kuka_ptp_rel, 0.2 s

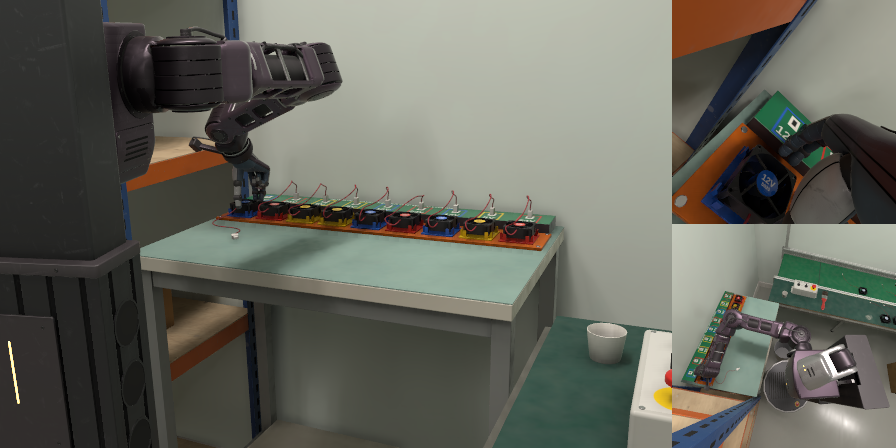R joints 89 24 -113 93 48 -67 98, 573 -58 38, -1 0 -100, 98 -21 -1, 67, tips 13 -1 104, 19 79 105, 6 78 106, -8 34 49, -18 34 45. Torso joints 624. Base. Camera -884 -584 379, 94 22 -25, 22 -98 -3

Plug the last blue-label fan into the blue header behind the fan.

PTP_REL {A1 1.32, A2 0.42, A3 0.81, A4 1.00, A5 1.33, A6 -1.08, A7 -0.79}
GRIP(63.6)
SET_thumb({thumb_x 0.0, thumb_y 1.8, thumb_z 0.7})
SET_index({index_x 0.5, index_y -2.4, index_z 0.2})
SET_middle({middle_x 0.0, middle_y -1.8, middle_z 0.1})
SET_little({little_x -0.5, little_y 0.2, little_z 1.0})
